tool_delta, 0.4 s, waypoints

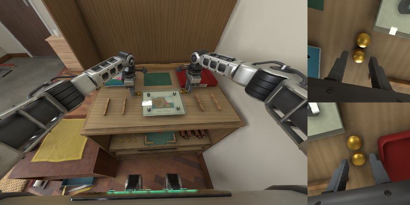R 218 451 477, 0 100 0, -6 0 100, 40. L -129 451 457, 0 100 0, 6 0 -100, 40. Base. Camera 1272, 0 78 63, 100 0 0

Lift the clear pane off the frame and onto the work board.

R515486447494504526500 L514514446507502526500 B500500500
